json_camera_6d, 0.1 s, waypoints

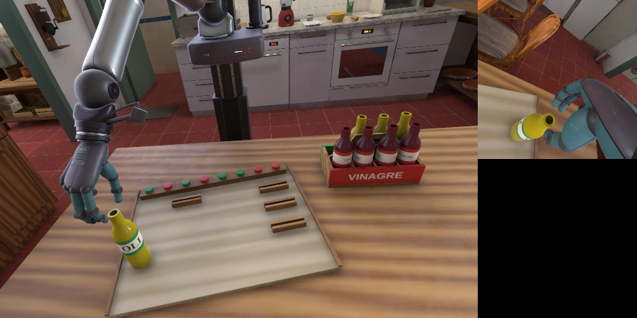R -268 99 523, 12 81 58, -26 59 -76, 38, tips 15 20 124, 23 74 125, 6 73 126, -10 40 66, -22 39 59. Base. Camera 559, -12 -81 -58
{"arm": {"position": [-0.268, 0.099, 0.523], "rotation": [0.958, 0.062, -0.280, -0.262, 0.589, -0.764], "gripper": 0.038, "thumb": [0.015, 0.020, 0.124], "index": [0.023, 0.074, 0.125], "middle": [0.006, 0.073, 0.126], "ring": [-0.010, 0.040, 0.066], "little": [-0.022, 0.039, 0.059]}, "base": [0.000, 0.000, 0.000]}

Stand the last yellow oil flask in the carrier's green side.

{"arm": {"position": [-0.266, 0.106, 0.528], "rotation": [0.958, 0.062, -0.280, -0.262, 0.589, -0.764], "gripper": 0.037, "thumb": [0.015, 0.023, 0.124], "index": [0.023, 0.072, 0.125], "middle": [0.006, 0.070, 0.126], "ring": [-0.010, 0.040, 0.065], "little": [-0.022, 0.039, 0.059]}, "base": [0.000, 0.000, 0.000]}
